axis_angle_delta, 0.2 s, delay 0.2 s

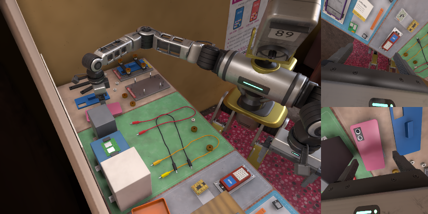R 412 -533 70, 0 0 -100, -52 -86 0, 93. L 381 199 218, 0 0 -100, 0 -100 0, 110. Base. Camera 840 138 794, -55 -43 -71, -62 79 -1

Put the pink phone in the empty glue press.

right position: 1.1 0.5 -3.8
left position: 0.0 0.0 0.0
base: 0.0 0.0 0.0
